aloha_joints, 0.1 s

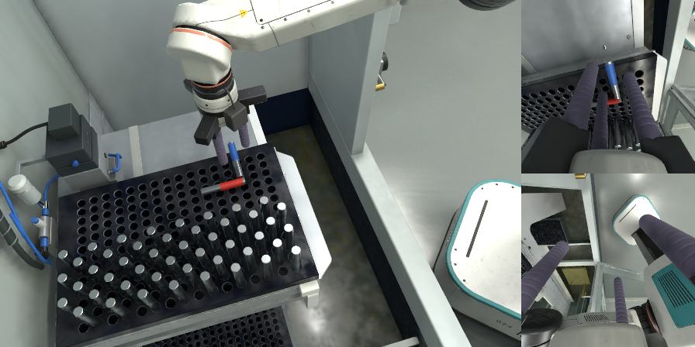R joints 136 17 81 100 100 107 -135, 430 64 291, 0 0 -100, 0 -100 0, 116. L joints 107 6 -53 43 77 -93 122, 745 536 53, 0 0 -100, -72 -69 0, 46. Torso joints 790. Camera 413 882 660, 34 -44 -83, -86 -50 -9
[1.870, 0.113, -0.917, 0.751, 1.345, -1.630, 2.135, 0.40, 2.375, 0.291, 1.406, 1.750, 1.745, 1.864, -2.357, 1.00, 0.790]

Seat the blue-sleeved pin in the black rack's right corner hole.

[1.845, 0.093, -0.963, 0.779, 1.402, -1.615, 2.122, 0.25, 2.374, 0.292, 1.406, 1.751, 1.744, 1.862, -2.356, 1.00, 0.791]
